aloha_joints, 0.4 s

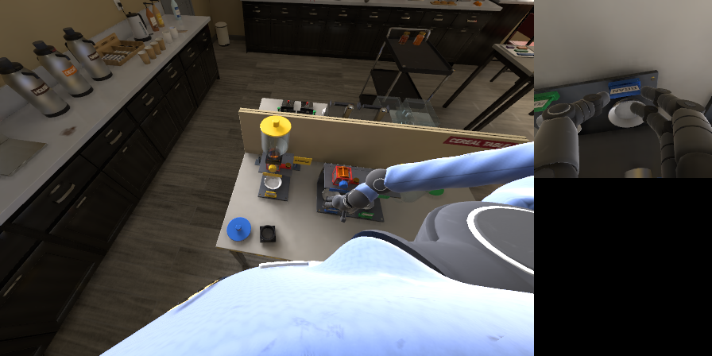R joints 65 81 -118 130 -33 -48 64, 406 -467 74, 28 -10 -96, 59 81 9, 42, tips 0 -33 177, 15 38 179, -15 24 177. Torso joints 866. Base. Head -15 56. Camera 121 -27 930, 54 -14 -83, -26 -97 0
[1.135, 1.410, -2.058, 2.275, -0.582, -0.839, 1.121, 0.27, 0.000, -0.033, 0.177, 0.015, 0.038, 0.179, -0.015, 0.024, 0.177, 0.866, 0.000, 0.000, 0.000, -0.260, 0.977]

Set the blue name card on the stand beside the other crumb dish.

[1.144, 1.393, -2.047, 2.252, -0.627, -0.808, 1.153, 0.18, 0.000, -0.024, 0.175, 0.015, 0.024, 0.176, -0.015, 0.025, 0.177, 0.866, 0.000, 0.000, 0.000, -0.260, 0.977]
